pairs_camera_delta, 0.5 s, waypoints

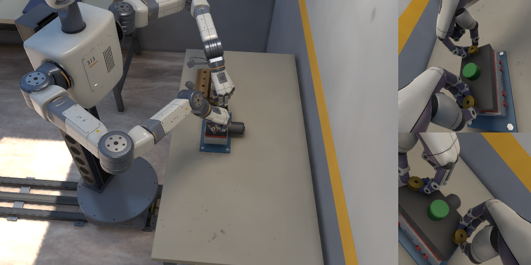R 70 -16 1359, 0 64 77, 97 -19 15, 10, tips 5 34 122, 24 61 125, 5 57 123, -9 40 59, -21 40 54. L 81 -122 1445, 0 63 78, -40 -71 58, 16, tips 23 -30 124, 23 -63 125, 5 -57 124, -10 -41 59, -21 -40 54. Base. Camera 1144, 0 -63 -77

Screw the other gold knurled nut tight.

R: position x=+0 y=-4 z=+2 rotation rx=+0.4 ry=+31.8 rz=+38.9 grip=-2 thumb thumb_x=+10 thumb_y=+2 thumb_z=+2 index index_x=-1 index_y=-3 index_z=+0 middle middle_x=+1 middle_y=+0 middle_z=+2 ring ring_x=-1 ring_y=+3 ring_z=-2 little little_x=+0 little_y=+1 little_z=-1 | L: position x=+0 y=+3 z=+0 rotation rx=-0.2 ry=+31.7 rz=+39.0 grip=-15 thumb thumb_x=-12 thumb_y=-11 thumb_z=-3 index index_x=-1 index_y=+10 index_z=-3 middle middle_x=+1 middle_y=+0 middle_z=-1 ring ring_x=+0 ring_y=-1 ring_z=-3 little little_x=+0 little_y=-2 little_z=-2 | base forward=+0 left=+0 turn_left=+0.0
